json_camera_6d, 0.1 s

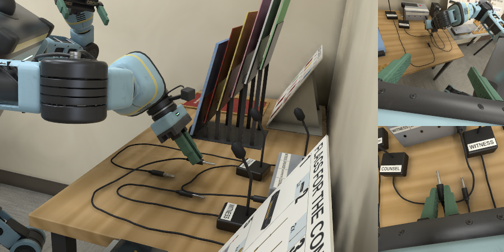R 14 72 887, 56 83 9, -30 30 -91, 12. L -297 -315 1102, 43 73 -52, -78 2 -62, 110. Camera 434, 6 -94 -33
{"right": {"position": [0.014, 0.072, 0.887], "rotation": [0.775, -0.477, -0.415, -0.301, 0.299, -0.905], "gripper": 0.012}, "left": {"position": [-0.297, -0.315, 1.102], "rotation": [0.444, -0.679, -0.585, -0.785, 0.021, -0.620], "gripper": 0.110}}

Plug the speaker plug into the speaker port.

{"right": {"position": [0.061, 0.074, 0.886], "rotation": [0.768, -0.481, -0.424, -0.310, 0.300, -0.902], "gripper": 0.000}, "left": {"position": [-0.297, -0.315, 1.102], "rotation": [0.444, -0.679, -0.585, -0.785, 0.021, -0.620], "gripper": 0.110}}
